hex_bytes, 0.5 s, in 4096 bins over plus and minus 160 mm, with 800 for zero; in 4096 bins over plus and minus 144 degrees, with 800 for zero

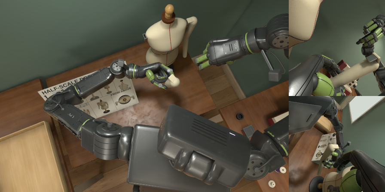R 214 615 271, -7 99 14, -99 -5 -13, 44, tips 15 17 125, 24 76 126, 7 76 126, -10 40 66, -21 39 60. L 87 757 254, 69 0 -72, -72 12 -68, 25, tips 15 -26 124, 24 -67 125, 6 -65 126, -10 -42 56, -22 -42 51. Base. Camera 1109, -1 97 26, 100 1 0

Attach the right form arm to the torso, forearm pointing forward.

BBC8B0B1E7D17E75F28AF8008008008008008008008008008008008008008008004546AFC5F8738387B4E3A800800800800800800800800800800800800800800800800800800
